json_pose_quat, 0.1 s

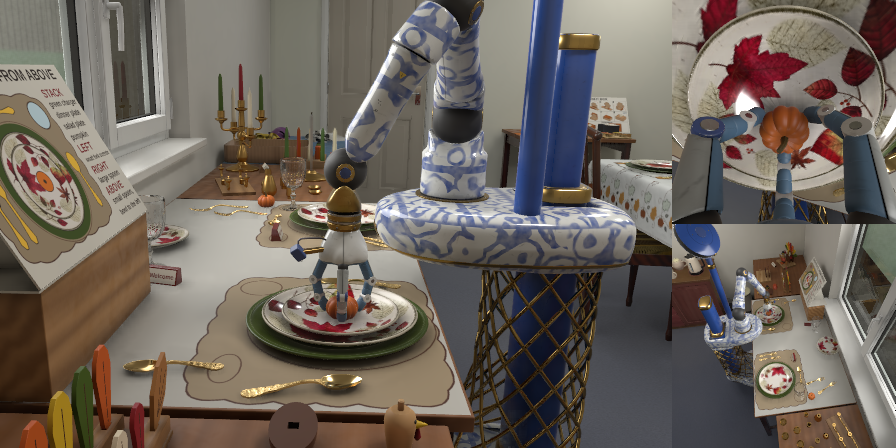R 301 287 36, 0 0 -100, -2 -100 0, 50, tips 0 -32 146, 29 17 146, -29 17 146. Base. Camera 319 1305 457, 0 -97 -25, -100 0 2
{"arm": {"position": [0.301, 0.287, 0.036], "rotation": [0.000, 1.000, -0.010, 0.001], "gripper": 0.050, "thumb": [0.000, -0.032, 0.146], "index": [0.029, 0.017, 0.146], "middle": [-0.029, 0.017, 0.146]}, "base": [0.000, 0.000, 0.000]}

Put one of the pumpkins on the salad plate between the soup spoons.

{"arm": {"rotation": [-0.003, 1.000, -0.010, -0.001], "gripper": 0.051, "thumb": [0.000, -0.033, 0.146], "index": [0.030, 0.017, 0.146], "middle": [-0.030, 0.017, 0.146]}}
